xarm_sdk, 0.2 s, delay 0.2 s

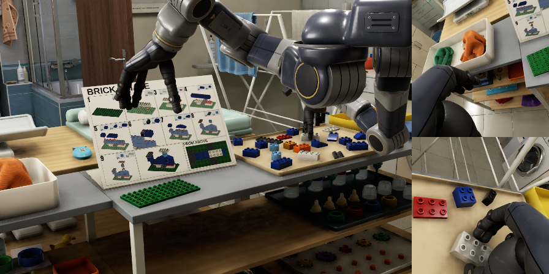R 463 -555 28, 0 0 -100, 49 -87 0, 38, tips 15 20 125, 24 73 125, 6 73 125, -10 40 66, -21 39 60. L 401 332 292, 0 0 -100, -100 0 0, 96, tips 15 12 123, 21 -106 124, 4 -106 125, -13 -107 122, -28 -104 102. Base. Camera -284 1100 487, 57 -78 -25, -81 -58 -3
right.set_servo_cartesian([463.4, -555.4, 27.7, 179.9, -0.2, 29.4])
right.set_gripper_position(334)
right.move_thumb(15.1, 20.4, 124.6)
right.move_index(23.5, 73.0, 125.3)
right.move_middle(6.4, 73.1, 124.8)
right.move_ring(-9.8, 40.1, 66.4)
right.move_little(-20.8, 39.1, 59.5)
left.set_servo_cartesian([400.6, 332.2, 292.1, 179.8, 0.2, -90.0])
left.set_gripper_position(850)
left.move_thumb(15.1, 12.0, 123.1)
left.move_index(21.1, -105.7, 124.2)
left.move_middle(4.0, -106.2, 125.3)
left.move_ring(-12.5, -106.9, 121.5)
left.move_little(-28.1, -104.4, 102.2)
base.move(0.0, 0.0, 0.0)

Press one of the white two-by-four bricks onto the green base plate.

right.set_servo_cartesian([462.9, -555.4, 26.6, 179.9, -0.2, 29.9])
right.set_gripper_position(251)
right.move_thumb(15.1, 26.4, 124.6)
right.move_index(23.5, 68.0, 125.2)
right.move_middle(6.4, 69.1, 124.8)
right.move_ring(-9.7, 40.6, 66.1)
right.move_little(-20.5, 39.1, 59.3)
left.set_servo_cartesian([400.6, 332.3, 292.1, 179.8, 0.2, -90.0])
